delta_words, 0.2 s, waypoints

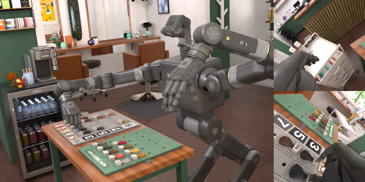R -345 539 1406, 3 100 -8, 52 -8 -85, 20, tips 15 22 124, 15 71 126, 7 43 74, -10 40 66, -21 39 60. L 113 282 890, 0 100 0, 85 0 53, 96, tips 15 12 123, 21 -106 124, 4 -106 125, -13 -107 122, -28 -104 102. Base. Camera 1430, -2 26 97, 100 8 0

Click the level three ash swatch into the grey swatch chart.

R right 2 down 5 away 1 tipright 1 close 1t500501501i500500500m500500500r499500500l500500500 L left 1 up 1 tipaway 0 B500500500
